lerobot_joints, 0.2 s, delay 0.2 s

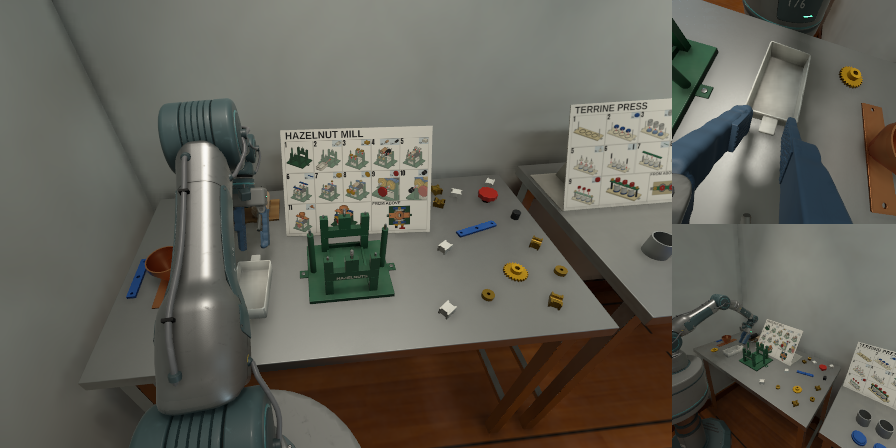R joints 19 60 68 5 90 5, 549 -161 72, -56 28 -78, 44 90 1, 40. Torso joints 192. Base. Camera -122 -71 713, 66 -35 -67, -48 -87 -2
{"j1.pos": 19.3, "j2.pos": 60.0, "j3.pos": 67.6, "j4.pos": 4.6, "j5.pos": 90.3, "j6.pos": 5.3, "grip.pos": 44, "t1.pos": 192.3, "forward.pos": 0.0, "left.pos": 0.0, "turn_left.pos": 0.0}

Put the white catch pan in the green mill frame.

{"j1.pos": 19.5, "j2.pos": 62.3, "j3.pos": 67.4, "j4.pos": 4.1, "j5.pos": 88.0, "j6.pos": 5.1, "grip.pos": 44, "t1.pos": 192.3, "forward.pos": 0.0, "left.pos": 0.0, "turn_left.pos": 0.0}
